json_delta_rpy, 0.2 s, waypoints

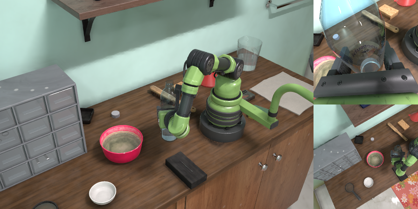R 237 -42 163, -45 -83 -34, -88 47 1, 64. Camera 830 699 865, -48 -66 -58, -81 59 0

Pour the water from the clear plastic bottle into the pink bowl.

{"arm": {"position": {"x": 64.4, "y": 14.8, "z": 19.1}, "rotation": {"roll": 10.2, "pitch": -4.8, "yaw": 4.1}, "grip": 0.56}}
